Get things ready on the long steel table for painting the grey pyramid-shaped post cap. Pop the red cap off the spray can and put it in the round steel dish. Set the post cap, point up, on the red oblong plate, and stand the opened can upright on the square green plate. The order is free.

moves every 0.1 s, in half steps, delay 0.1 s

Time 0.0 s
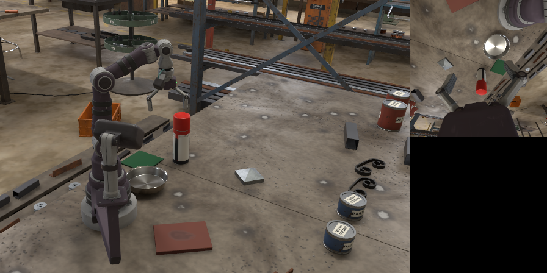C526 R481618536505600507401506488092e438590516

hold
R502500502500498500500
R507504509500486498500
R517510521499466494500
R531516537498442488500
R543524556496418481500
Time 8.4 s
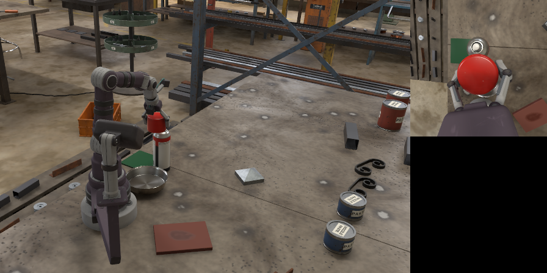C526 R467649573506590542599500486065e438590515

R481572447500456502500
R484590453498458500500
R485602460498460500500
R488606468498464500500
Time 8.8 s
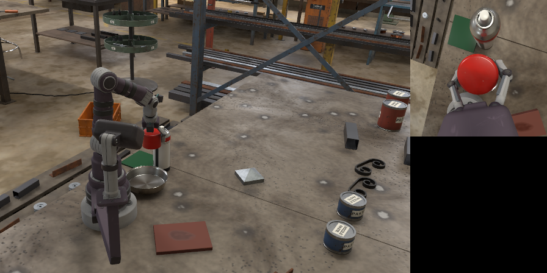C526 R464662564495590542599500512065e442590519

R491600475500470500500
R494582481500478498500
R496560487500484498500
R497534494
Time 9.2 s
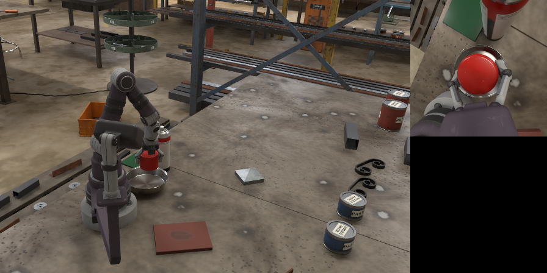C526 R462679560488590541596500529065e453595529

R498514498498496500500
hold
R500500500
hold
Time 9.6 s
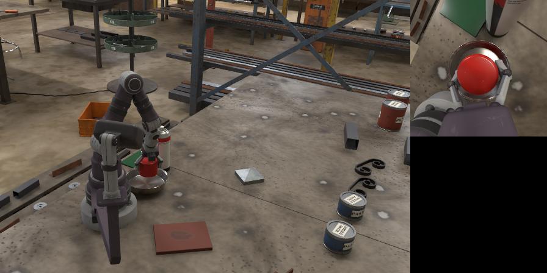C526 R462682559487591540595500531065e455595530

hold
R500518500
R502534500
R502546500
R502544500
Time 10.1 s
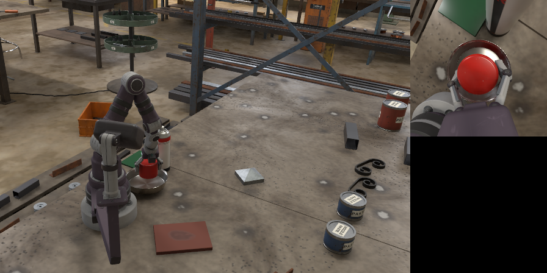C526 R462685559487591540595500531065e459599533

R500536500
R500526500500500500514
hold
hold
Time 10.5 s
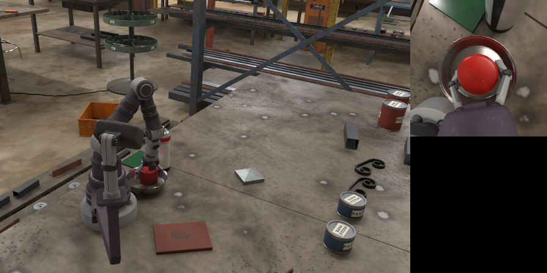C526 R462691559487591540595500532067e463603536

hold
hold
hold
R500498500
R500484500
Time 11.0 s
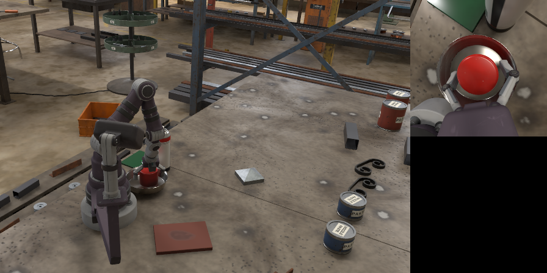C526 R462691559487591540595500532079e463603536

R500464500500502500500
R503442508500512500503
R504428515498522500505
R507428523498532500500
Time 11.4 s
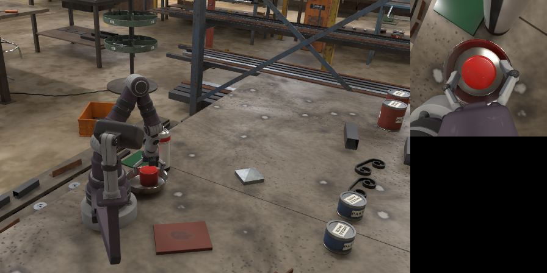C526 R463683560489591540597500526081e455596531

R506436527498538500506
R508442531498542500500
R510446534498542502503
R509446536498542502500
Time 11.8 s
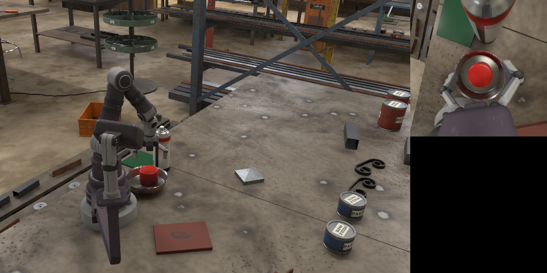C526 R464673565499592540600500503089e446592525

R511446540498542500500
R510444544498542500500
R512446548498542500500
R513448550498540500500
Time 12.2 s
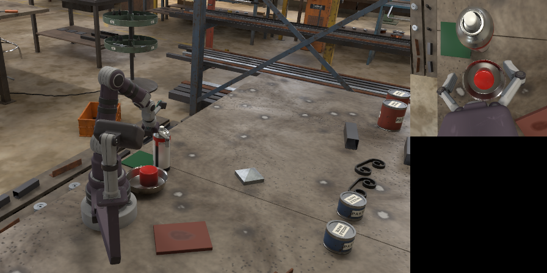C526 R466662574510592537597500475090e442591522

R513452550498536500500
R512462544500528500500
R508472533500520500500
R506484519500512500500
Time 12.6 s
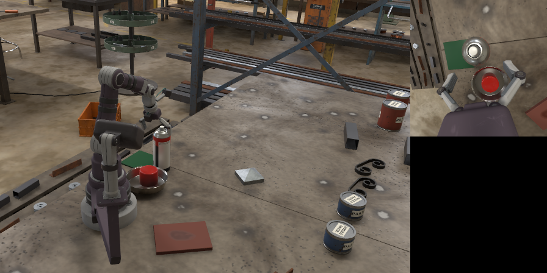C526 R468656581515593534591500459090e442591525

hold
hold
hold
R501516506
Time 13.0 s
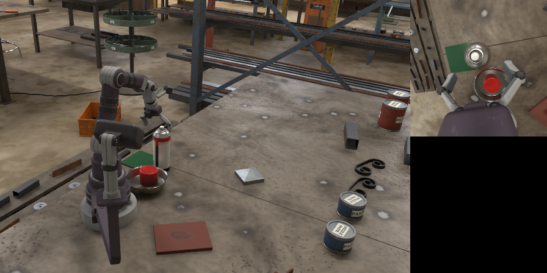C526 R468655581516593534591500458090e443591526

R504532513
R507550519
R511558522
R511560522
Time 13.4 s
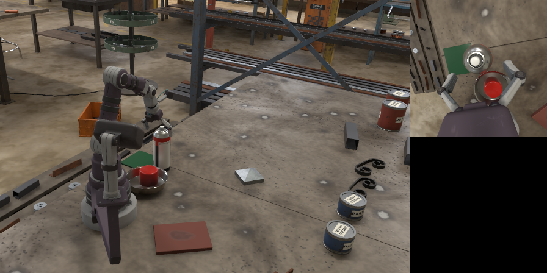C526 R469662584516593534591500458090e445593531

R509556519
R508546517
R506538513
R505524509
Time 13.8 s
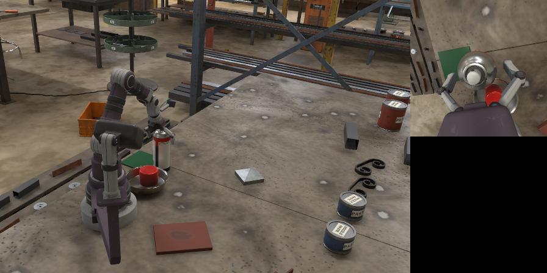C526 R471671587516593534591500458090e448597538

hold
hold
R500500500500500500460
R500500500500500500460
R500500500500500500460
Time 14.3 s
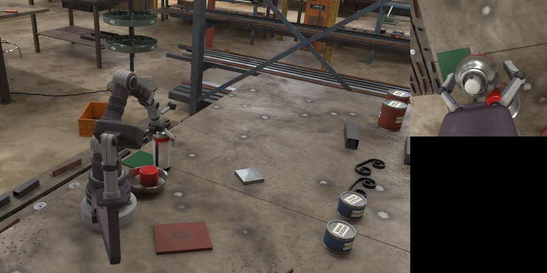C526 R471673588516593534591500458090e449598539

hold
R500500500500500500460
R500500500500500500460
R500500500500500500460
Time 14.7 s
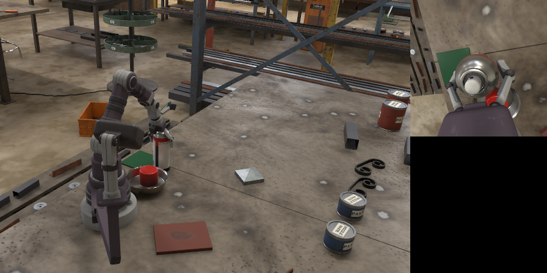C526 R471673588516593534591500458066e449598539

R500500500500500500490
R500500500500500500490
R500500500500500500490
R500496500
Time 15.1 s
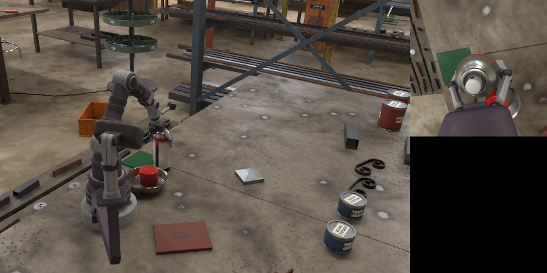C526 R471672588516593534591500458065e449598539

R502480498
R508462497502502498500
R529450492509510493500
R552448487514516486500
R573458482519522480500
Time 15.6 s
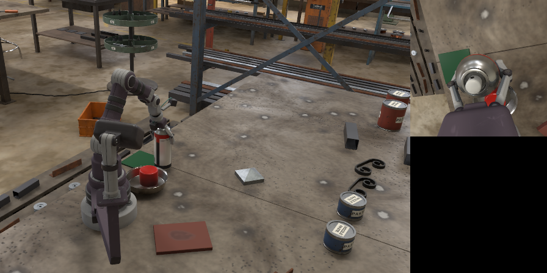C526 R476666587521591537589498454065e448595535

R586472479521526477500
R592484476524528475500
R594488474524528475500
R594488474524528475500
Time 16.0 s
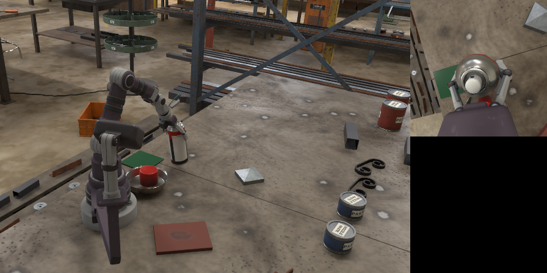C526 R489662584537583543581494442065e449595532

R594488474524528475500
R592488474526528473500
R592490474526528473500
R592488474524528473500
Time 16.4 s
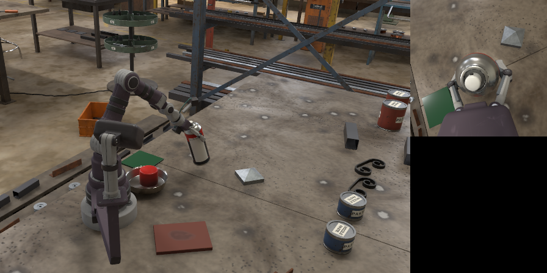C526 R507660579558567547568493427065e453596534

R594488474524530475500
R594488474524528475500
R592488474526528475500
R588488476524526475500
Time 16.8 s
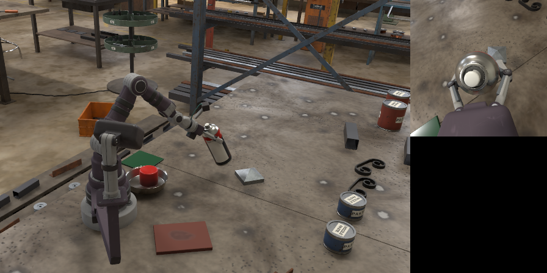C526 R524659575574550544553495416065e459601537

R580490479521524477500
R563492482517520482500
R546494486514516488500
R525496493e509516511
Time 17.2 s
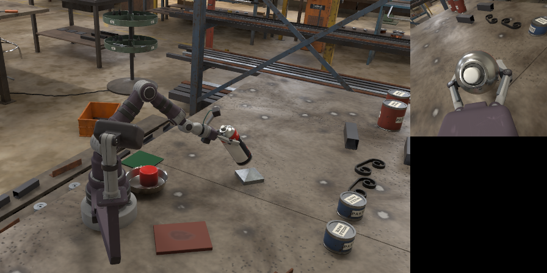C526 R535657572584538539543499410065e465606539

R510498497505504497500
hold
R500498500
hold
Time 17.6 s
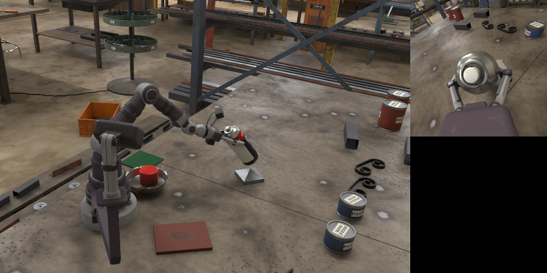C526 R537657571586535538540500408065e465607540

hold
R517504506503500494500
R537508513503500490500
R552514519506500487500
R556520520506500485500
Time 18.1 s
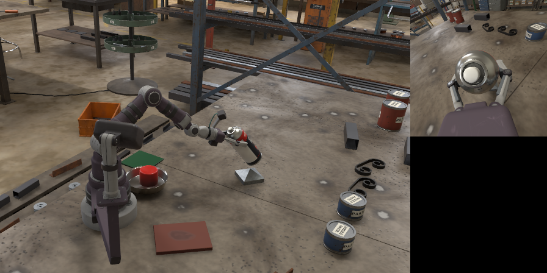C526 R542659573587531538540500408065e468612541

R544526516506500489500
R527532510503500492500
R514536504
R502538500
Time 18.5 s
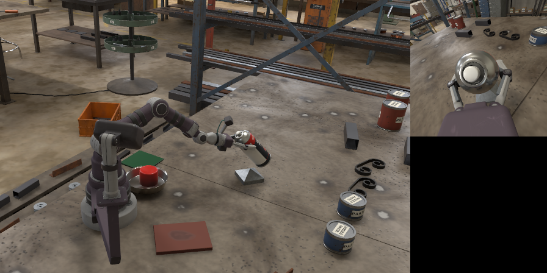C526 R548664575589525539540500408065e473621543

R490532497500498502500
R477524493497498504500
R461514487497500508500
R452506483494500511500
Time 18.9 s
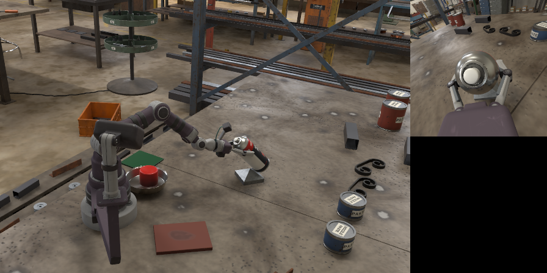C526 R544669574588528539540500409066e472621543

R450496481494500513500
R458488482494500515500
R479468491491500519500
R498448498489498525500
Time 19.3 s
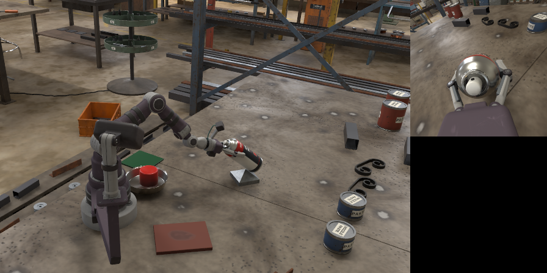C526 R538666571584539537540500409065e469613542

R502444498486496530500
R495452495483494534500
R485464490483492536500
R482472487483492538500
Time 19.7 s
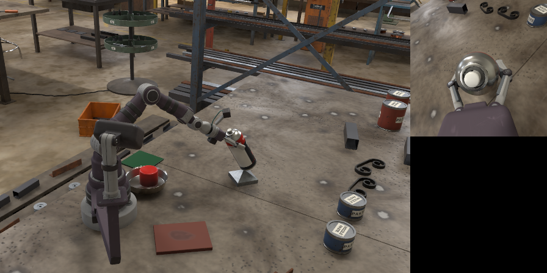C526 R537659570575556535543500410065e465606537

R480476487483492536500
R481480489484492532500
R485484492486494526500
R489488492489496519500
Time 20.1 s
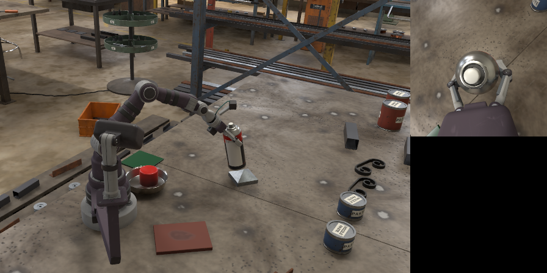C526 R534655568560574532548500412065e465603534

hold
hold
hold
hold
R481502507500494502500
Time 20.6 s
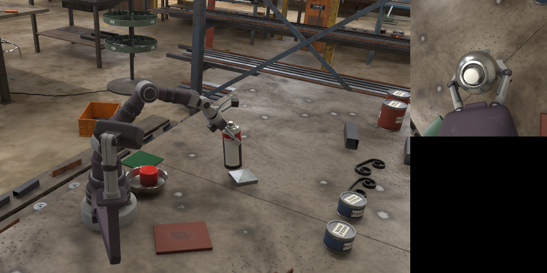C526 R533655568556577531548500412065e465604534

R457504516498488502500
R428508529497480504500
R406512538495474503500
R389518543495468505500
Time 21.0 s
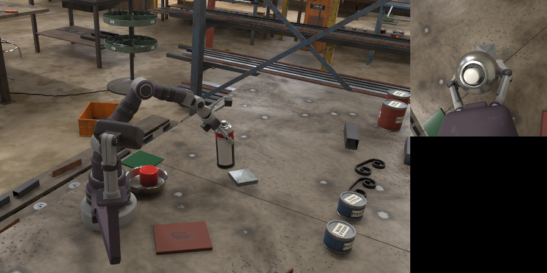C526 R523656572552578535557499417065e460600534

R381520546493466505500
R376520548493464505500
R376518550493464505500
R374518550493464507500
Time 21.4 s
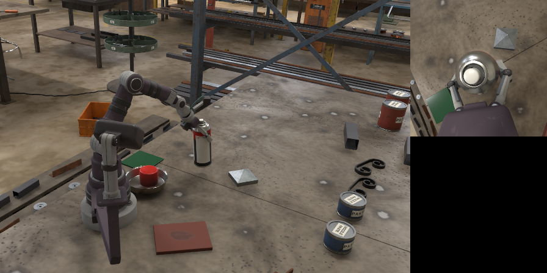C526 R502659580542581541572498431065e452596533

R374518550493464505500
R374518550493464505500
R374518548493464505500
R376518548493464507500
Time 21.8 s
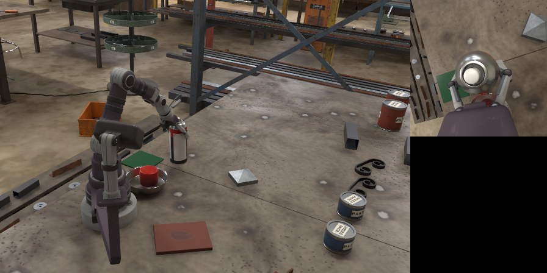C526 R481663589530584545585498448065e447595534

R376518548493464507500
R381516546493466505500
R389514543495468505500
R411512534495474503500e493510521
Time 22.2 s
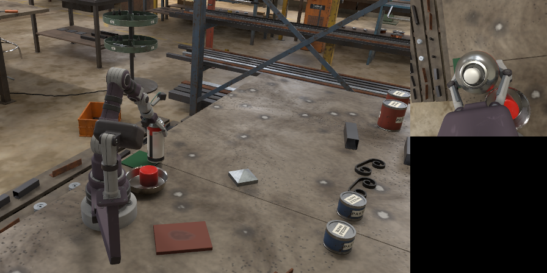C526 R458666597517587547595499468065e444596537

R434508525497480504500
R462504513
hold
hold
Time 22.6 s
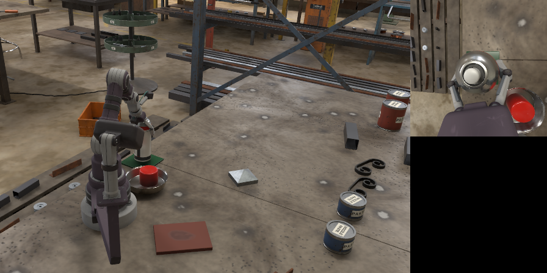C526 R451667600513587547597500474065e443597540

R498498500
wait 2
R500508500
R500516500502500498500
R500518498
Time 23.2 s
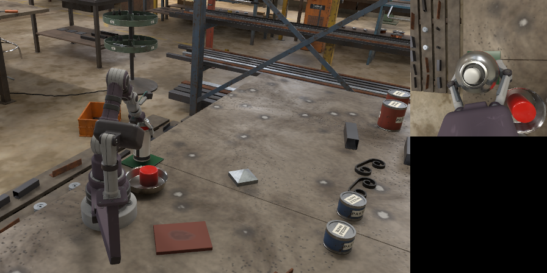C526 R451668600513587547597500474065e443597540

R500518498502500500527
R500510500
hold
hold
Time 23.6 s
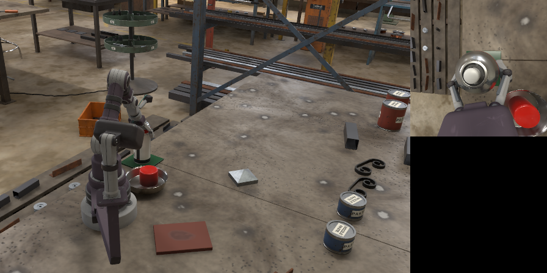C526 R451671600513587548597500474067e444598541

hold
hold
hold
hold
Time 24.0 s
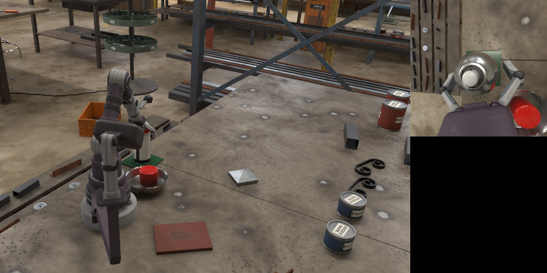C526 R451671600513587548597500474092e444598541

R500498498
R497484490
R495464479
R490438466
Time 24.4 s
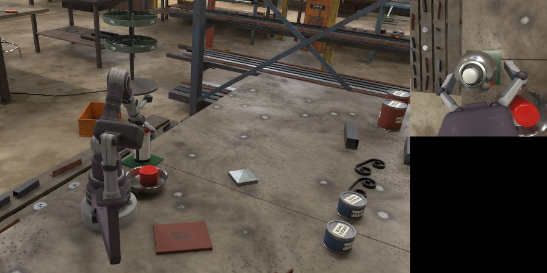C526 R451669598513587548597500474092e443597539

R494420455
R518426444502510498500
R551446438503518496500
R583480441505528495500
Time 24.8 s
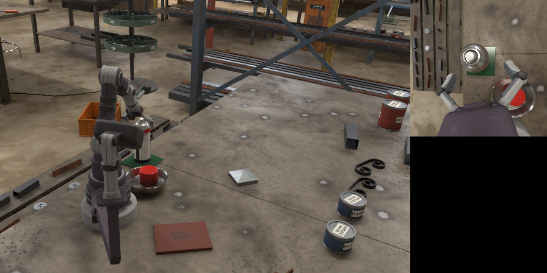C526 R453656589515586549595500470092e440591526

R604506448505534493500
R613522453507538493500
R619528454507538493500
R619530454507538493500
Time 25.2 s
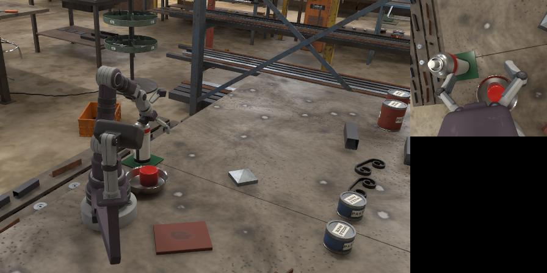C526 R472658581528583548587498451092e442591524

R621530454507538493500
R621532456507538493500
R621532458507538491500
R620536462507538491500
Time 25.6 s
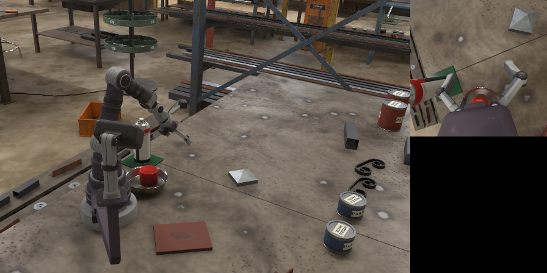C526 R492664574541580544574498433092e449593528

R622540466507538493500
R621544472507538493500
R620550480507536493500
R616556490505536493500
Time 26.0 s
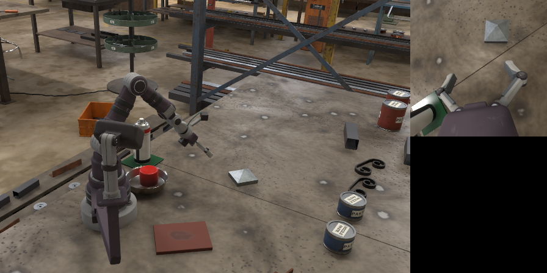C526 R513671569553576536558498419092e460600534

R613560497505534493500
R604562508505530493500
R591562516505526493500
R570554520505520495500
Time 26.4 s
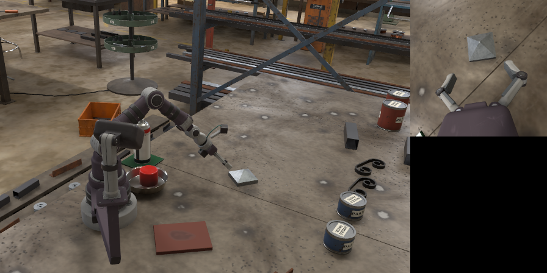C526 R533683570563573527541499409092e471614540

R550540517505514497500
R529524510502508498500
hold
R504504503
